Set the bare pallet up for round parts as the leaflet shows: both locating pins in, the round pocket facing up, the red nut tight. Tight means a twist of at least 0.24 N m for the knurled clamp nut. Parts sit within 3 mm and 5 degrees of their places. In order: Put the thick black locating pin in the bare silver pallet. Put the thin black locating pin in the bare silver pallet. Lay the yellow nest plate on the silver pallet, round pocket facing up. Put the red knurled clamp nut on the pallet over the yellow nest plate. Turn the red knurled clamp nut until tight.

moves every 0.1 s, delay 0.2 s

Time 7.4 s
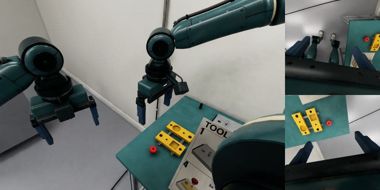C537 R516580332500600500429500430110e585500317 L458580313500600500585500553110e408554264 E468537

E494501
E473506
E441513
E409520
E389524
E390524
E411519
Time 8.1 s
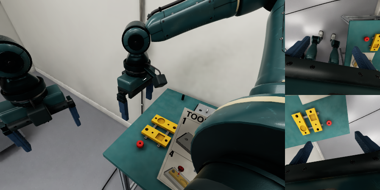C540 R496579333500600500443500418110e567499331 L443579303500600500573500568110e403553245 E457539

hold
hold
hold
hold
hold
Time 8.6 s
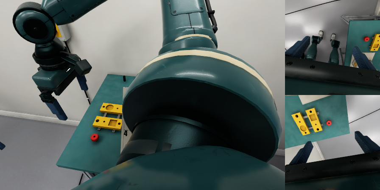C545 R454578321500600500482500402110e519497348 L418577271500600500539500592110e405551203 E433544

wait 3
R500500502
R499499507501500501500
R499498513502500502500e507500500
R499498519503499503500e510500500
R498497525503499504500e513501501
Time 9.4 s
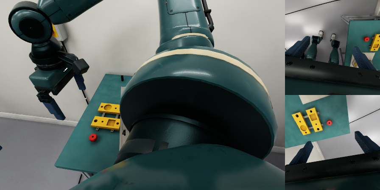C545 R453577322499600500483500402110e518497349 L417577270500600500538500593110e405551202 E432544

R499497532504499504500e516502501
R501497538505499504500e519503501
R503496542506499504500e521505502
R506496546507498504500e523506502
R509498550507497504500e524508502
